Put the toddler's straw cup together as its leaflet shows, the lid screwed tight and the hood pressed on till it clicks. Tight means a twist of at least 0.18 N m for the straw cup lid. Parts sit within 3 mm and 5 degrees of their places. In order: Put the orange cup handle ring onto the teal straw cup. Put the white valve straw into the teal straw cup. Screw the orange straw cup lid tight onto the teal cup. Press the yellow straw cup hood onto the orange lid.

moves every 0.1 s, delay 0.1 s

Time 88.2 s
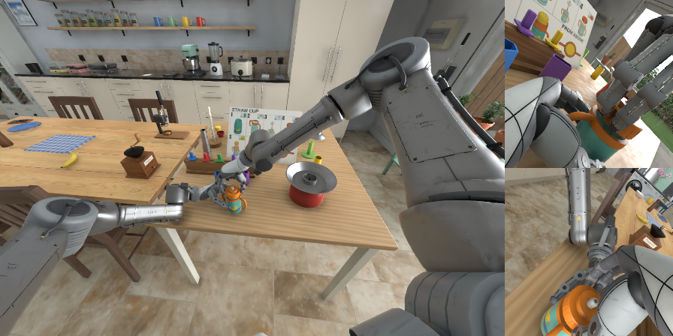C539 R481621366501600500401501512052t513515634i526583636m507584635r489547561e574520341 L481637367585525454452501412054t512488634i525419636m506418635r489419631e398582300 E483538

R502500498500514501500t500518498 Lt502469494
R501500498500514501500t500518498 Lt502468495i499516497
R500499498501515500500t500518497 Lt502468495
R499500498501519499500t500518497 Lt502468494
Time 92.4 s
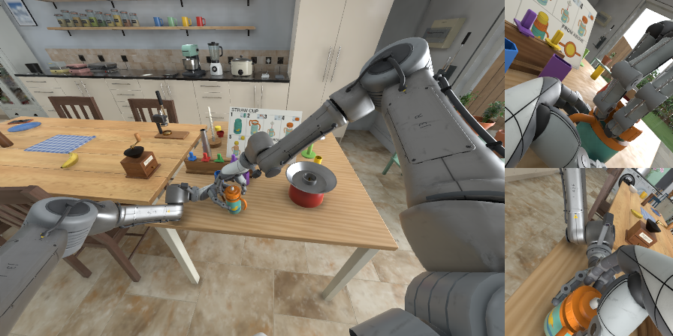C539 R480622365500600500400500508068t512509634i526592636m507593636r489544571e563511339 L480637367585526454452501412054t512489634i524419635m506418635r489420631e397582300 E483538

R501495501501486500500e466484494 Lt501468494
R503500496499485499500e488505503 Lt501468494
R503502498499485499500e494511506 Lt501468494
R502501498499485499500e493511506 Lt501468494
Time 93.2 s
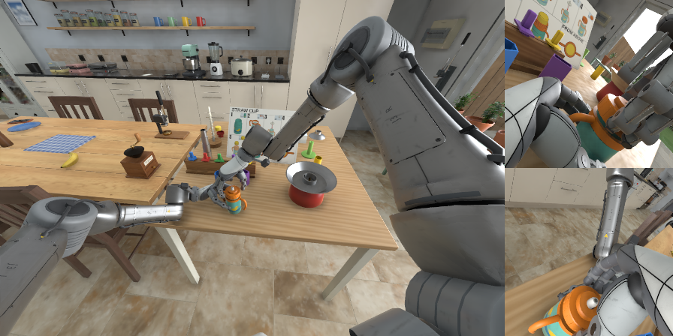C539 R481621365500600501410500456068t512509634i526592636m507593636r489544571e553512340 L480637367585526454452501412054t512488634i524419635m506418635r489420631e397581300 E483538

R500500499499452500500e485543516 Lt501468494
R502501500499450499500e483549515 Lt501468494
R501501500499449499500e479550511 Lt501468494m500510497
R501500500500450499500e471545508 Lt501468494
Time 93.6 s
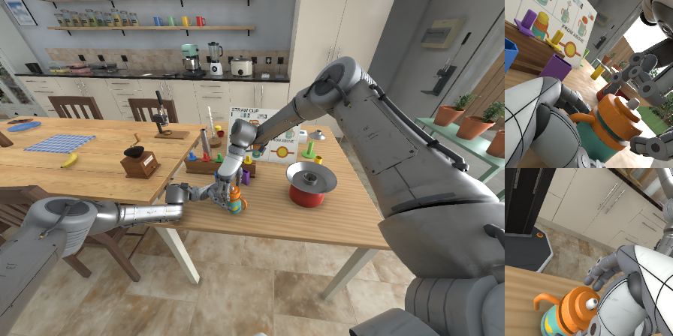C539 R481621365499600501465500406068t512509634i526592636m507593636r489544571e547529346 L480637367585526454452501412054t512488634i524419635m506418635r489420631e397581299 E483538

R500500500500450499500 Lt501468494
R500500499500450498500i500501500m500499500 Lt501468494
R498500499500452498500t501504500i500497500m500495500 Lt501468494
R498499499500455499500 Lt501468494
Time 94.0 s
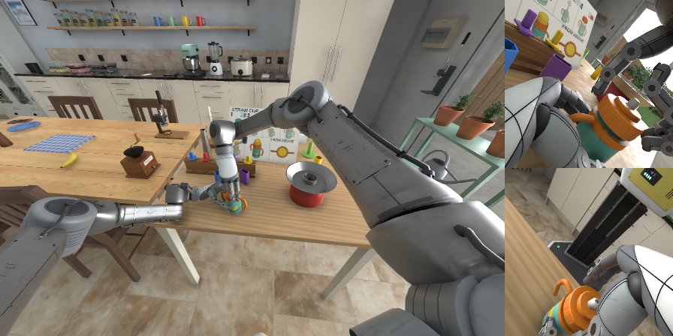C539 R482621366499600500539500408066t512510634i526592636m507591636r489544571e532536345 L481637367585526454452501412054t512488634i524419635m506418635r489420631e397581299 E483538

R499499499500465499500t501504500i500497500m500495500 Lt501468494
R500500498500477499500t501504500i500496500m500494500 Lt501468494
R500500499500488500500t501504500i500496500m500494500 Lt500468494
Rt500499500i500496500m500499500 Lt500468494
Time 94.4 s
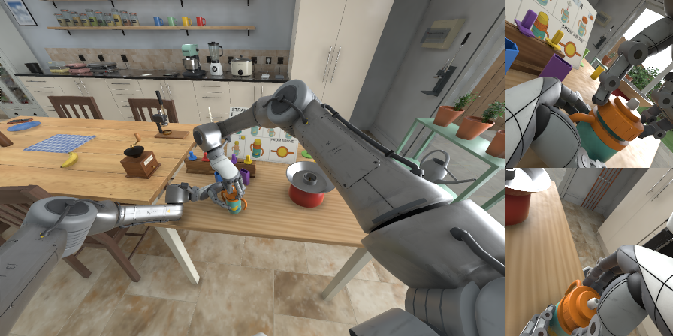C539 R482621366500600499570500429056t513514634i526587636m507585636r489544571e526534343 L481637367585526454452501412054t512488634i524419635m506418635r489420631e398581300 E483538

R500499499501499500500i500494499m500500499 Lt500468494
Ri500494499 Lt500468494
R501500498500500500500t500503500i499498500m500497499 Lt500468494
Rt501511499i499496500m500494499r500500499 Lt500468494
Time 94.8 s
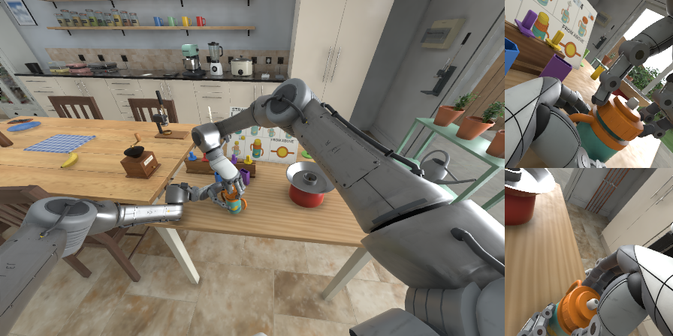C539 R482621366500600500571500430056t512512634i526583635m507585635r489544571e526534342 L480637367585526454452501412054t512488634i524419635m506418635r489420631e397581300 E483538

Rt501517498i499493499m500492498r500500497 Lt500468494
R500499499t501518497i499491498m500491498 Lt500468494
Rt501518498i499490498m500490498r500500497 Lt500468494
R500499499500506500500t501518498r500500497 Lt500468494i499515497
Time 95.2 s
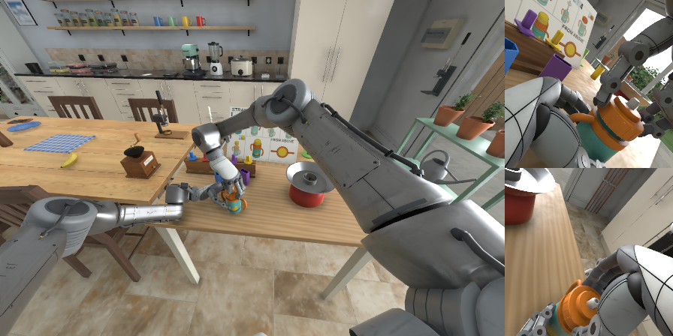C539 R482621366500600500571500430052t513515634i526583635m507584635r489544568e525534342 L481637367585526454452501412054t512488634i524419635m506418635r489420631e397581300 E483538

R501499499500514500500t501518498i499490499r500500497 Lt500468494
R501500499500526500500t501518498r500501497 Lt500468494
R501500499500537500500t501518498r500501497e519510506 Lt500468494
R502500499501545501500t501518498r500501497 Lt500468494
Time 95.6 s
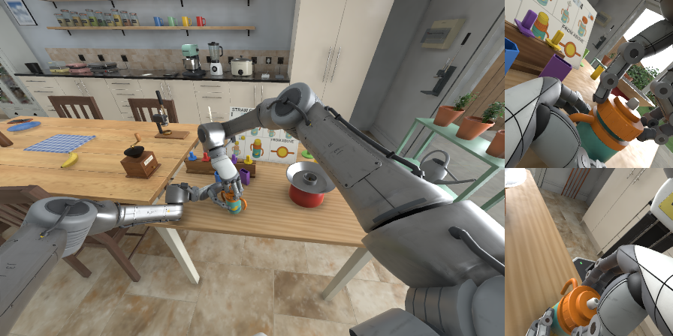C539 R482621366501600500540500408052t513515634i526583635m507584635r489545563e531536344 L481637367585526454452501412054t512488634i525419635m506418635r489420631e397581300 E483538

R501500499501549501500t501518498r500501497 Lt500468494
R501500499500550501500t501518498r500501498 Lt500468494
R501500499500550501500t501518498r500501499e544494503 Lt500468494
R501500499500551501500t501518497 Lt500468494
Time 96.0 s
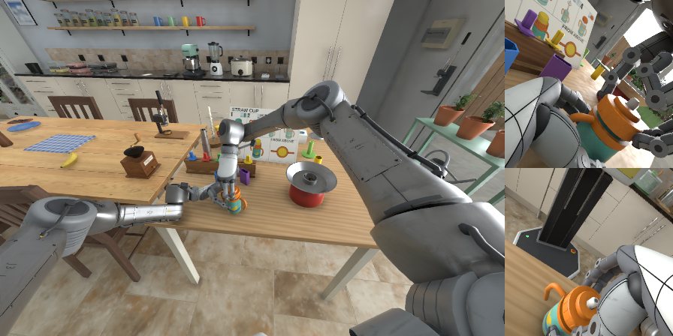C539 R481622365501600501467501406052t513515634i526583635m507584635r489546561e549534347 L480637367585526454452501412054t512488634i525419635m506418635r489420631e397581299 E483538

R501500499500551502500t501518497 Lt500468494
R501500499501551502500t500518497r500501500 Lt500468494
R501500499501551501500t500518498 Lt500468494
R500500499501551501500t500518498e525480491 Lt500468494
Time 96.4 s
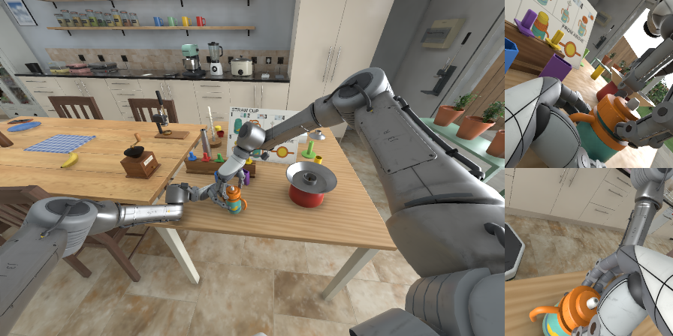C539 R481622365501600500410501456052t513515634i526583635m507584635r489547560e567528344 L480637367585526454452501412054t512488634i525419635m506418635r489420631e397581300 E483538

R500500499501551501500t500518498 Lt500468494
R500500499501550501500t500518497 Lt500468494
R499500499501550501500t500518497 Lt500468494i499516497
R499500498501550500500t500518497 Lt500468494
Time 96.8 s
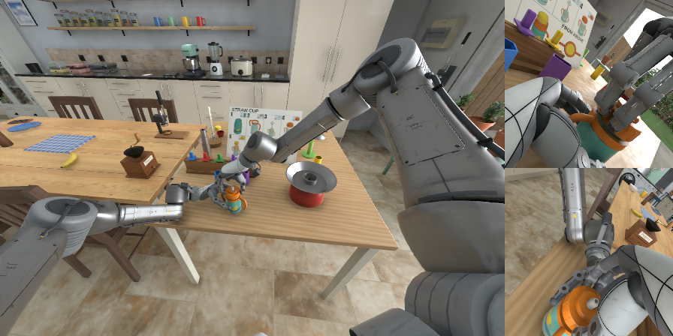C539 R480622365500600499405501532052t513514634i526582635m507584635r489547560e567514340 L480637367585526454452501412054t512488634i525419635m506418635r489420631e397581300 E483538

R499499499501550500500t500519498e461472492 L499499498500499500500t500468494
R500499500502551500500t500519498i499492499e467488497 Lt500468494
R501499500502551499500t500519498e476505503 L501499499t500468494
R502500499501550498500t500519497e482521510 Lt500468494
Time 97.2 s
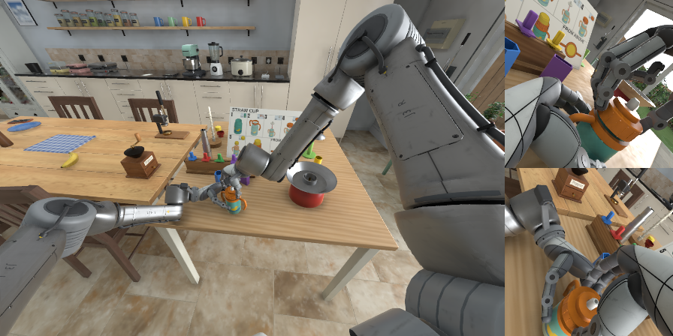C539 R480622366499600499455500589052t513514634i526582636m507583635r489547560e556508338 L480637368585526454453501412054t512488634i525419636m506418635r489420631e397581300 E483538

R502500498501550498500t500519497e476523510 Lt500468494
R501500498501548498500t500519497 Lt500468494
R500500497501545498500t500519497 Lt500468494
R499500497501535498500t500519497 Lt500468494
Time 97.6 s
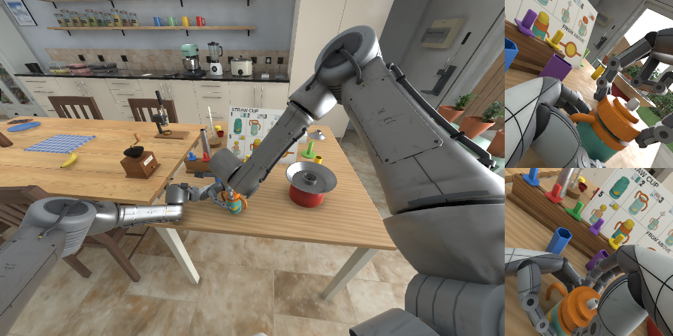C539 R481622366499600499526501596052t513514634i526582636m507583635r489547560e544514341 L481637367585526454453501412054t512488634i525419636m506418635r489420631e397581299 E483538

R500499498501523498500t500519497e474502497 Lt500468494
R500499498500512499500t500518498 Lt500468494
R500500498500504499500t500518498 Lt500468494
Rt500518498 Lt500468494
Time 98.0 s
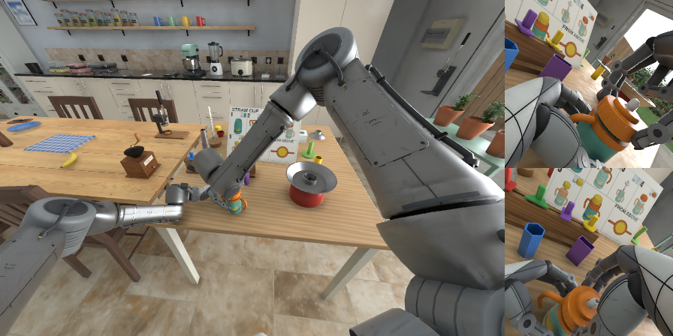C539 R481622366500600500547500588052t513515634i526583636m507584635r489547560e537514340 L481637367585526454453501412054t512488634i525419636m507418635r489420631e397581299 E483538

Rt500518498 Lt500468494
Rt500515498i499492499m500492498 Lt500468494
R500499499t500506500i499497500m500496500 Lt500468494
Rt500499500i500501500m500500501 Lt500468494
Rm500501500 Lt500468494
R501499499t500499500 Lt500468494
Ri500501500m500500499 Lt500468494
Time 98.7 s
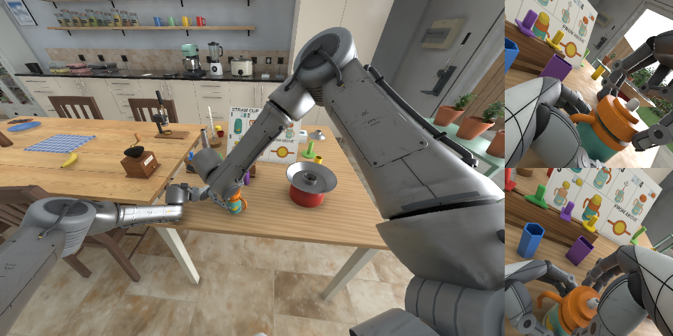C539 R481622366501600500547500588057t512513634i527585636m507586636r489547560e537514340 L481637367585526455453501412054t512488634i525419636m506418635r489420631e397581299 E483538

Rt500498500i500502500m500502500 Lt500468494
R500499499500494500500t499495500i500507500m500506500r500499502 Lt500468494
R500499499500486500500i499508500m500507500r500498506 Lt500468494
R501499499500475500500t500498500i499505500m500504500r500497507 Lt500468494
R501499499500463501500r500498507e532500504 Lt500468494
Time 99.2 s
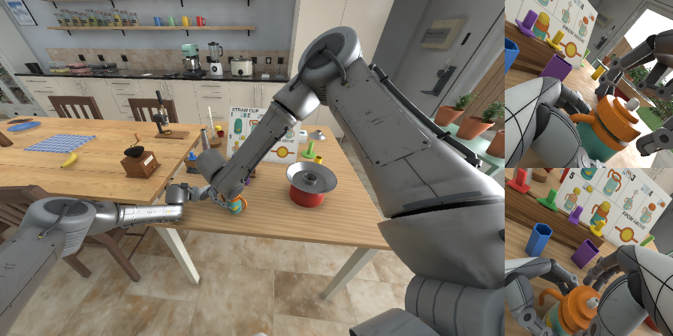C539 R481622366501600500527500596068t512509634i526593636m507593635r489545566e542514340 L481637367585526455453501412054t512488634i525419636m506418635r489420631e397581299 E483538

R501499499500455501500 Lt500468494m500510498
R501499498499451501500r500500503e555515506 Lt500468494
R501499498499450501500 Lt500468494
R502499499500449501500 Lt500468494
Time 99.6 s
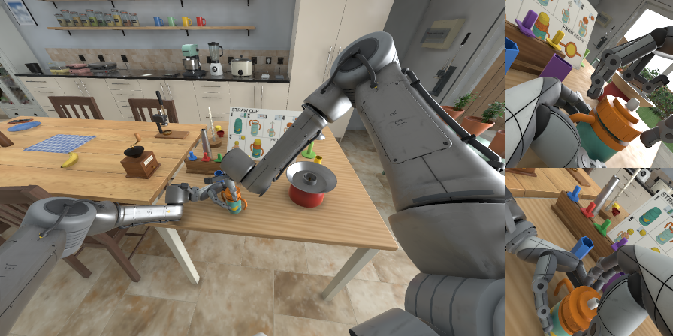C539 R480622365502600500457501590068t512509634i526593636m507593636r489544571e562517342 L481637367585526455453501412054t512488634i525419636m507418635r489420631e397581299 E483538

R501499499500449501500 Lt500468494
R501499499499449501500e517499497 Lt500468494
R501499499499450501500 Lt500468494
R500498499499449502500 Lt500468494
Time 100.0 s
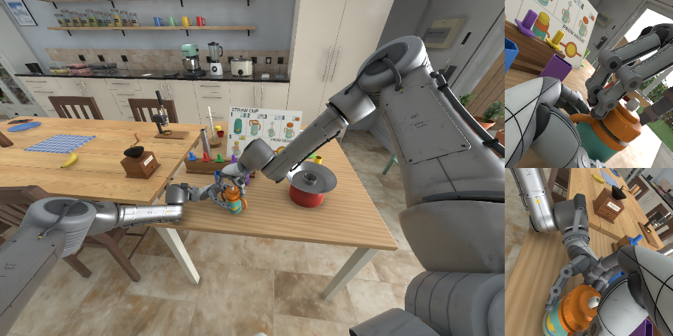C539 R481622365502600501406501534068t512509634i526593636m507593636r489544571e570516340 L480637367585526455453501412054t512488634i525419636m507418635r489420631e397581299 E483538

R500498499499449501500e475498503 Lt500468494
R500498500499450501500e474510507 Lt500468494
R501499500498450500500e478527512 Lt500468494
R501499499499449499500e482541515 Lt500468494
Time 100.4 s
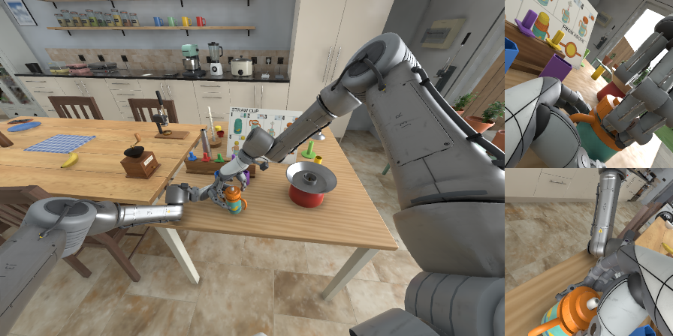C539 R481622365499600501409500458068t512509634i526593636m507593636r489544571e562519342 L481637367585526455453501412054t512488634i525419636m507418635r489420631e397581299 E483538

R502500500499449499500e478545514 Lt500468494
R502500501499450499500e467540511 Lt500468494
R501500500499450498500 Lt500468494
R499499499500450498500 Lt500468494
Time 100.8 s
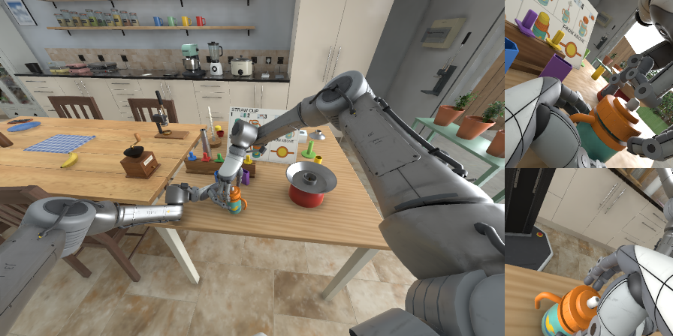C539 R482622365499600501464500407068t512509634i526593636m507593636r489544571e550533346 L480637367585526455453500412054t512488634i525419636m507418635r489420631e397581299 E483538

R499498499500449499500 Lt500468494
R499498499500450499500t500501500m500499500 Lt501468494
R499499499500452498500t501504500i500497500m500495500 Lt501468494
R499499499500455498500i500496500e461500490 Lt501468494
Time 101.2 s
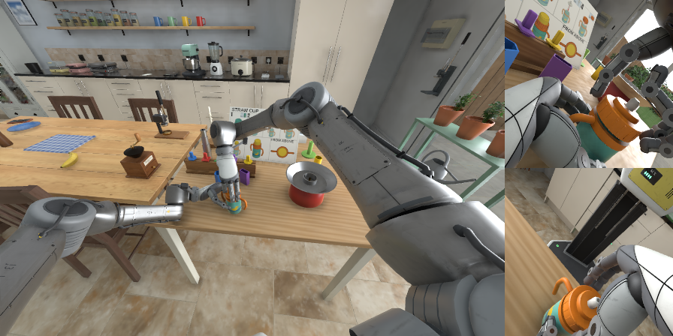C539 R482622365499600500538500408065t512510634i526592636m507591636r489544571e533536345 L481637367585526455453501412054t512488634i525419636m507418635r489420631e397581299 E483538

R499498499501465499500t501504500m500495500 Lt501468494
R499498499501476499500t501504500i500496500m500495500 Lt501468494
R500499499500487499500t501504500i500495500m500495500 Lt501468494
Rt500499500i500495500m500499500 Lt501468494
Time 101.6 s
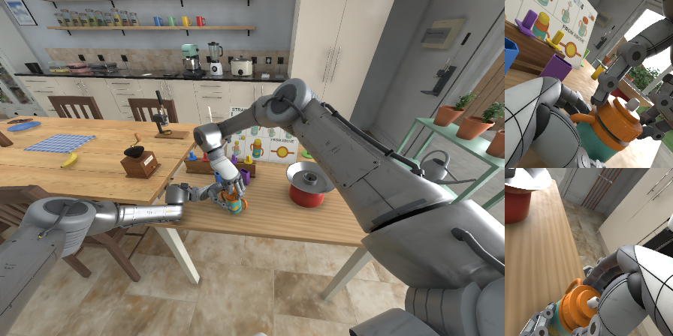C539 R482622366499600499571500429056t513514634i526586636m507586636r489544571e525534342 L481637367585526455453501412054t512488634i525419636m507418635r489420631e397581299 E483538

R501499499i500495500 Lt501468494
Rt500502500i500499500m500498500 Lt501468494
Rt501510499i500497499m500495499r500500499 Lt501468494
Rt501517498i499494499m500492498r500500497 Lt501468494i498516496
Rt501519498i499492499m499491498 Lt501468494
Rt501518498r500500497 Lt501468494
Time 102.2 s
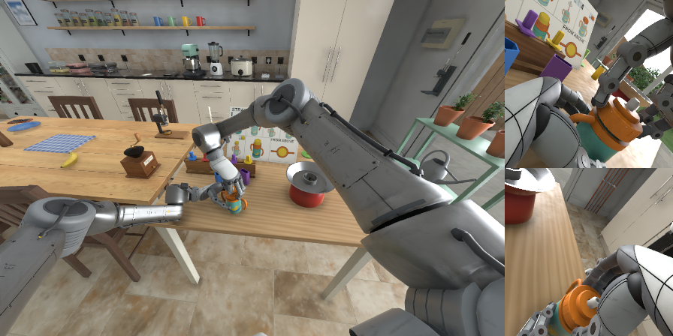C539 R482622366500600499571500430053t513515634i526584635m507585636r489544569e525534342 L481637367585526455453501412054t512488634i525419635m507418635r489420631e397581299 E483538

Rt501519498i499491499m500490498r500500497 Lt501468494
R501499499500505500500t501518498r500500497 Lt501468494
R501499498500513500500t501518498r500501497 Lt501468494
R501500498500525500500t501519498r500501497 Lt501468494
